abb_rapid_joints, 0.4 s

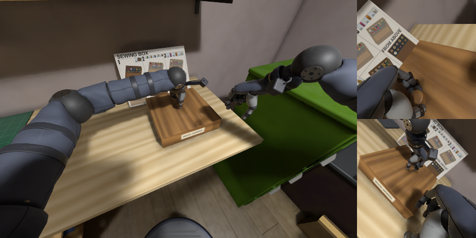R joints 92 66 -71 121 90 -72 19, 473 -206 1003, 0 1 -100, 79 61 0, 32, tips 15 15 124, 15 79 125, 7 44 74, -10 40 66, -21 39 59. L joints 89 14 -87 81 55 -77 68, 641 -9 902, 0 0 -100, -100 4 0, 23, tips 15 -29 124, 24 -67 125, 6 -68 125, -10 -43 56, -22 -42 51. Torso joints 591. Base. Head 0 45. Camera 132 0 1305, 71 0 -71, 0 -100 0
T_ROB_R: MoveAbsJ [92.0,66.0,-71.3,120.9,89.7,-71.8,19.3], vmax, fine, tool0;
T_ROB_R: g_MoveTo 31.8;
T_ROB_R: Set_thumb [14.6,14.6,124.2];
T_ROB_R: Set_index [15.3,78.8,125.3];
T_ROB_R: Set_middle [6.6,44.0,74.3];
T_ROB_R: Set_ring [-9.9,40.1,65.7];
T_ROB_R: Set_little [-21.4,38.9,59.4];
T_ROB_L: MoveAbsJ [88.7,14.1,-87.0,80.6,54.5,-76.9,67.7], vmax, fine, tool0;
T_ROB_L: g_MoveTo 23.4;
T_ROB_L: Set_thumb [15.2,-29.3,123.8];
T_ROB_L: Set_index [23.6,-67.4,125.2];
T_ROB_L: Set_middle [6.1,-67.9,124.6];
T_ROB_L: Set_ring [-10.4,-43.2,55.6];
T_ROB_L: Set_little [-22.0,-41.9,50.8];
Set_torso [591.1];
Set_base [0.0,0.0,0.0];
Set_head [0.1,45.1];

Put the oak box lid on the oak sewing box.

T_ROB_R: g_MoveTo 32.1;
T_ROB_R: Set_thumb [14.8,14.8,124.3];
T_ROB_R: Set_index [15.3,79.0,125.3];
T_ROB_R: Set_middle [6.6,43.9,74.3];
T_ROB_R: Set_ring [-9.9,40.2,65.9];
T_ROB_R: Set_little [-21.0,39.3,59.1];
T_ROB_L: MoveAbsJ [88.7,13.8,-86.9,80.0,54.6,-76.9,67.3], vmax, fine, tool0;
T_ROB_L: g_MoveTo 8.7;
T_ROB_L: Set_thumb [20.2,-55.3,113.8];
T_ROB_L: Set_index [22.0,-53.7,121.0];
T_ROB_L: Set_middle [5.8,-55.1,119.7];
T_ROB_L: Set_ring [-10.6,-43.5,55.4];
T_ROB_L: Set_little [-21.6,-41.9,50.8];
Set_base [0.1,0.0,0.0];
Set_head [0.2,45.1];
